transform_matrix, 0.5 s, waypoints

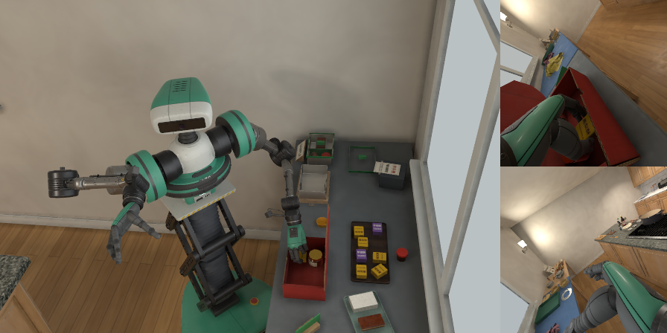R 494 -401 627, 95 3 -31, 5 -100 4, 96, tips 15 -12 123, 21 106 124, 4 106 125, -13 107 122, -28 104 102. L 409 205 49, 20 20 -96, -71 70 0, 35, tips 15 -22 124, 23 -72 125, 6 -72 125, -10 -43 56, -22 -42 51. Base. Camera 1446 -565 1607, -67 38 -64, 56 82 -10
right matrix: 0.312 0.049 0.949 0.494 0.057 -0.998 0.033 -0.401 0.949 0.044 -0.314 0.627; gripper: 0.096; thumb: 0.015 -0.012 0.123; index: 0.021 0.106 0.124; middle: 0.004 0.106 0.125; ring: -0.013 0.107 0.122; little: -0.028 0.104 0.102
left matrix: -0.673 -0.712 0.198 0.409 -0.682 0.702 0.204 0.205 -0.284 0.002 -0.959 0.049; gripper: 0.035; thumb: 0.015 -0.022 0.124; index: 0.023 -0.072 0.125; middle: 0.006 -0.072 0.125; ring: -0.010 -0.043 0.056; little: -0.022 -0.042 0.051
base: 0.000 0.000 0.000

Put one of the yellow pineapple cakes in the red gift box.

right matrix: 0.314 0.050 0.948 0.494 0.056 -0.998 0.034 -0.401 0.948 0.043 -0.316 0.627
left matrix: -0.674 -0.710 0.206 0.409 -0.682 0.704 0.198 0.205 -0.285 -0.007 -0.958 0.027; thumb: 0.015 -0.021 0.124; index: 0.024 -0.073 0.125; middle: 0.006 -0.073 0.125
